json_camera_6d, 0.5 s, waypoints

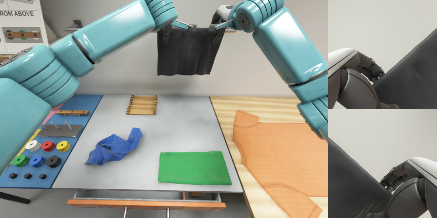R 199 -294 497, 1 17 99, 0 -99 17, 45, tips 15 17 124, 21 77 125, 4 77 125. L 8 -296 499, 1 17 99, -1 98 -17, 46, tips 15 -16 124, 21 -77 125, 4 -77 125. Base. Head 0 45. Camera 1292, 0 -71 -71
{"right": {"position": [0.199, -0.294, 0.497], "rotation": [-1.000, -0.003, 0.007, 0.004, -0.985, 0.172], "gripper": 0.045, "thumb": [0.015, 0.017, 0.124], "index": [0.021, 0.077, 0.125], "middle": [0.004, 0.077, 0.125]}, "left": {"position": [0.008, -0.296, 0.499], "rotation": [1.000, 0.011, -0.011, -0.013, 0.985, -0.172], "gripper": 0.046, "thumb": [0.015, -0.016, 0.124], "index": [0.021, -0.077, 0.125], "middle": [0.004, -0.077, 0.125]}, "base": [0.000, 0.000, 0.000], "head": [0.001, 0.785]}

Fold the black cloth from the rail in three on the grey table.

{"right": {"position": [0.200, -0.291, 0.495], "rotation": [-1.000, -0.009, 0.013, 0.011, -0.985, 0.172], "gripper": 0.045, "thumb": [0.015, 0.017, 0.124], "index": [0.021, 0.077, 0.125], "middle": [0.004, 0.077, 0.125]}, "left": {"position": [0.008, -0.293, 0.496], "rotation": [1.000, 0.011, -0.010, -0.013, 0.985, -0.172], "gripper": 0.046, "thumb": [0.015, -0.017, 0.124], "index": [0.021, -0.077, 0.125], "middle": [0.004, -0.077, 0.125]}, "base": [0.000, 0.000, 0.000], "head": [0.003, 0.784]}
